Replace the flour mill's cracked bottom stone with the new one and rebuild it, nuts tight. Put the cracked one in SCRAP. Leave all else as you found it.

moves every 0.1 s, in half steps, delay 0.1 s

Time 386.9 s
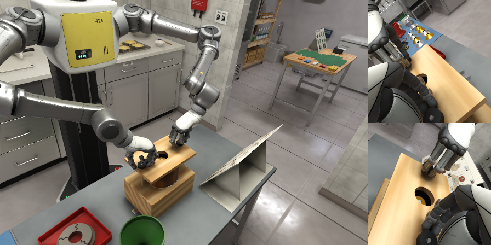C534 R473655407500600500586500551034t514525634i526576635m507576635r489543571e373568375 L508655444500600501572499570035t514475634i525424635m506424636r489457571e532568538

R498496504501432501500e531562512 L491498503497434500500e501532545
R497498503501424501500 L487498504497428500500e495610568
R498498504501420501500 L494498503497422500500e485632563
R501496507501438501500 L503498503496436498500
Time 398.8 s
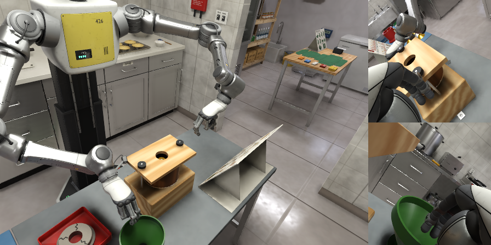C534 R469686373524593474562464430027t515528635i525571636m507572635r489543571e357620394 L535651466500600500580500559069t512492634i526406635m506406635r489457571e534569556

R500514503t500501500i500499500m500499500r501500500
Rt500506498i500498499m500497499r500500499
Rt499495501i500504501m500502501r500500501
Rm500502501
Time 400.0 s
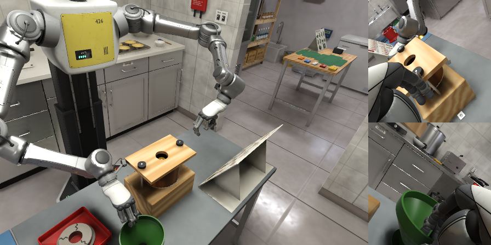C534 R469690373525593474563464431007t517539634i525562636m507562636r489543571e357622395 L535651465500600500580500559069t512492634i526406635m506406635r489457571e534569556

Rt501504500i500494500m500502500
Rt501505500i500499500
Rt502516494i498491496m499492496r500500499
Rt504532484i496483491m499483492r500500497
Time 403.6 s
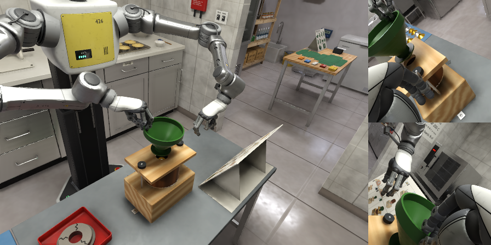C534 R472626425535593502593465502000t518545633i526558636m508560635r489547560e358574375 L535651465500600500580500559069t512492634i526406635m506406635r489457571e534569556

Rt505539477
Rt505539477
Rt505539477i493473485
R497502503499500496500t505539477
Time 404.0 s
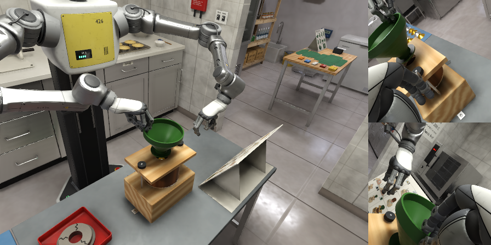C534 R472628425535594502594465502000t518545633i526558636m508560635r489547560e358575375 L535651466500600500580500559069t512492634i526406635m506406635r489457571e534569556

R496506501497500491500t505539477
R496508501499500490500t505539477
R494510503499500490500t505539477
R494512503499500490500t505539477
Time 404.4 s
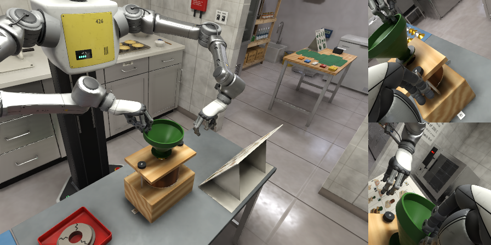C534 R472629425539592501592461503000t518545633i526558636m508560635r489547560e356579376 L535651466500600500580500559069t512492634i526406635m506406635r489457571e534569556

R496510501t505539477
R497510500t505539477
R499508501t505538477
R497508503t504538477
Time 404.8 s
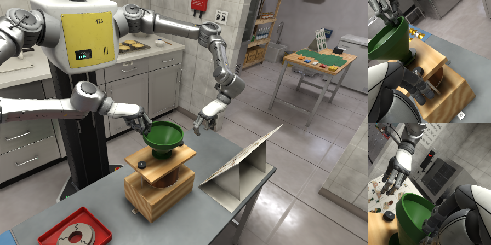C534 R472632425542591500591458503000t518545633i526558636m508560635r489547560e354584377 L535651466500600500580500559069t512492634i526406635m506406635r489457571e534569556

R497508503t504538478
R499510501t504539478
R499508501t504539478
Rt504539478
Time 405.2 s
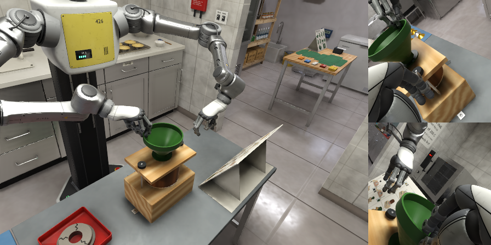C534 R472634425542591500591458503000t518545633i526558636m508560635r489547560e354586377 L535651466500600500580500559069t512492634i526406635m506406635r489457571e534569556

Rt504539477
Rt504539477
Rt504539477
Rt502525489i496483493m498487494
Rt500504499i499497499m500498499
Rt500499500i500501500m501500500
Rm501501500
Rt500500499i500500499
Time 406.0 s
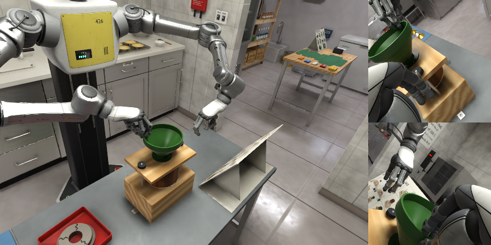C534 R472634425542591500590458503002t517543634i526560636m508561636r489547560e354587377 L535651466500600500580500559069t512492634i526406635m506406635r489457571e534569556

Rt500500499i500500499m499501499
R497492500t500497500i500503500m500504499
R497474500t499492500i500509499m499508499r500498504e509474495
R499456501t498488500i500511499m499510500r500497507
R497448503t498488501i500511500m499510501r500497507
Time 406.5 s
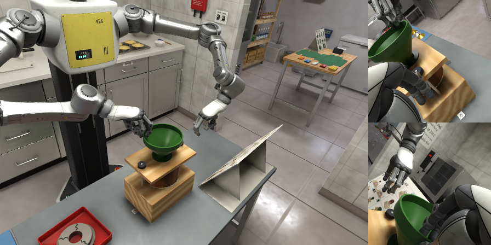C534 R472632425543590500590457503010t517539633i526564636m508566634r489546561e354585377 L535651465500600500580500559069t512492634i526406635m506406635r489457571e534569556

R496448501t498489501i500510501m500510501r500499506
R492450494500502503500t498489500i500510500m500511500r500500504
R485462484500504508500t498489500i500510500m500511500
R474480472500504511500t498489500i500510500m500511500
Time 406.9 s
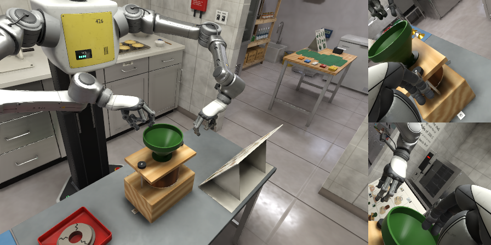C534 R471622424542591500591458502038t514525634i526578636m507579635r489543570e354576375 L535651466500600500580500559069t512492634i526406635m506406635r489457571e534569556

R463500458501504513500t498489500i500511500m500511500r500500501
R454520445501508518500t499491500i500509500m500509500e465452500
R447538435501510524500m500504500e469448499
R447546432501510527500
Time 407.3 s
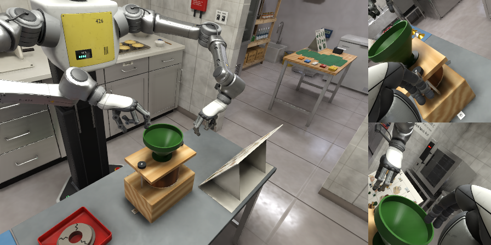C534 R464622416533595499595467498065t512511634i526591635m507593635r489544571e347566374 L535651466500600500580500559069t512492634i526406635m506406635r489457571e534569555

R447550432502510528500m500499500
R447546432502512528500
R444548435501512527500
R448542439502508523500
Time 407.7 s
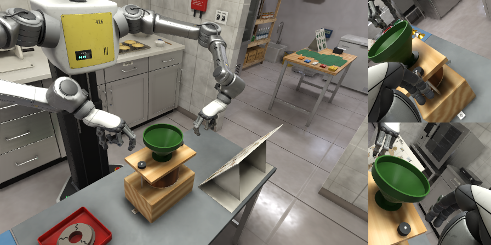C534 R452633401514599499599486491069t512508634i526593635m507594635r489544571e341557375 L535651465500600500580500559069t512492634i526406635m506406635r489457571e534569556

R458534449502506517500
R470522462501504510500e499484501
R479512478500502506500e500486500
R488504490
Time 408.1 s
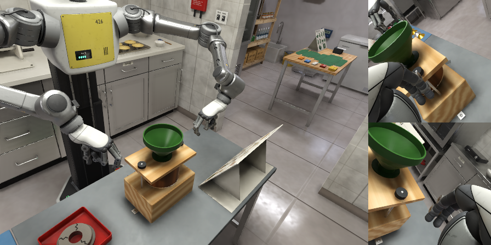C534 R443640390501600500599499486069t512508634i526593635m507594635r489544571e338553376 L535651465500600500580500559069t512492634i526406635m506406635r489457571e534569556

hold
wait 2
R500498503
hold
R500498503
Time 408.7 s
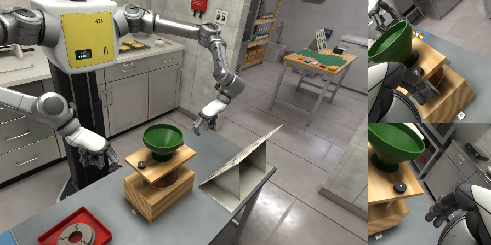C534 R442641388500600500599500486069t512508634i526593635m507594635r489544571e338552376 L535651465500600500580500559069t512492634i526406635m506406635r489457571e534569556

hold
hold
R498500504
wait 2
R499498501
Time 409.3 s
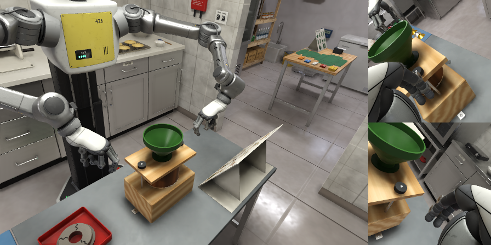C534 R442641389500600500599500486069t512508634i526593635m507594635r489544571e338552376 L535651465500600500580500559069t512492634i526406635m506406635r489457571e534569556

hold
hold
hold
hold
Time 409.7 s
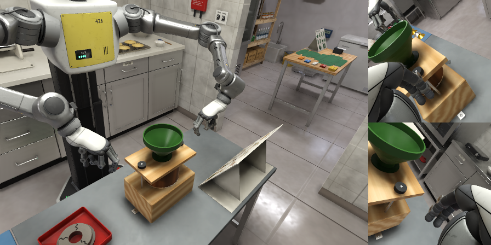C534 R442641389500600500599500486069t512508634i526593635m507594635r489544571e338552376 L535651465500600500580500559069t512492634i526406635m506406635r489457571e534569556

hold
hold
hold
hold
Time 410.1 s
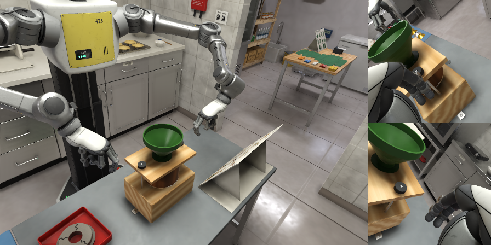C534 R442641389500600500599500486069t512508634i526593635m507594635r489544571e338552376 L535651465500600500580500559069t512492634i526406635m506406635r489457571e534569556

done
